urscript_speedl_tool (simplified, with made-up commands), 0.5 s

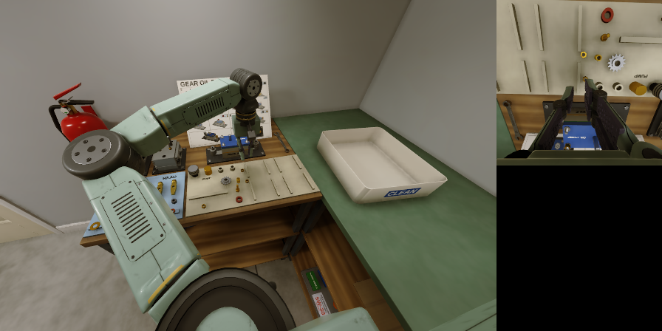R -8 404 479, 0 100 1, -97 0 -23, 19. Camera 512, 0 70 71, 100 0 0

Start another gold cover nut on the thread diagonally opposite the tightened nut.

speedl(in_tool([0.086, 0.014, 0.078, 0.00, -0.01, 0.26]), a=5)
rq_move(215)
